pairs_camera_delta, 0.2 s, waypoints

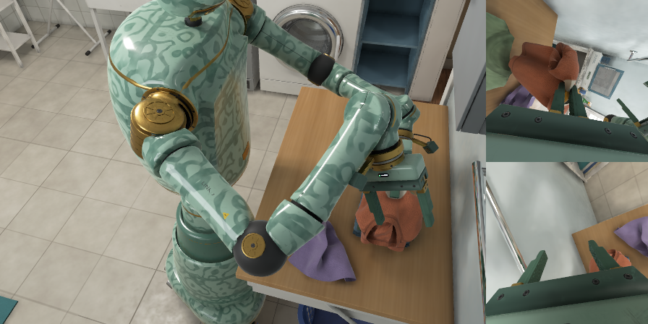R 295 103 753, 38 87 32, -73 7 68, 80. L 361 76 977, -16 96 -24, -16 -26 -95, 10. Base. Camera 1790, -6 -68 -73

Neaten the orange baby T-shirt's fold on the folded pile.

R: position x=+0 y=+0 z=+0 | L: position x=+5 y=-3 z=+11 grip=-4 | base forward=+0 left=+0 turn_left=+0.0
